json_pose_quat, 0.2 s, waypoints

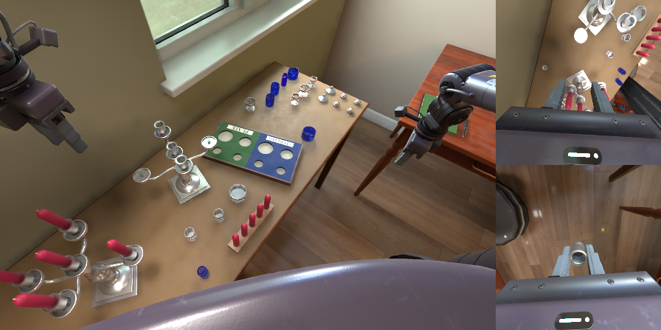R 426 -600 893, 0 0 -100, 62 -79 0, 25. L 461 234 1174, 0 0 -100, -56 -83 0, 43. Base. Camera 124 -21 1498, 54 -13 -83, -24 -97 0
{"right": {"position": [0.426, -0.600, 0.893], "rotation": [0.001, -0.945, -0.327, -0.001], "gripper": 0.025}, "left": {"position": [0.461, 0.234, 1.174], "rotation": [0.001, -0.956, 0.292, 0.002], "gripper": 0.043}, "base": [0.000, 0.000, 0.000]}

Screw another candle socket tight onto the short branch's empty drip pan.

{"right": {"position": [0.474, -0.442, 0.954], "rotation": [-0.002, -0.833, -0.553, -0.001], "gripper": 0.000}, "left": {"position": [0.469, 0.311, 1.094], "rotation": [0.002, -0.972, -0.235, 0.001]}, "base": [0.001, 0.000, 0.000]}
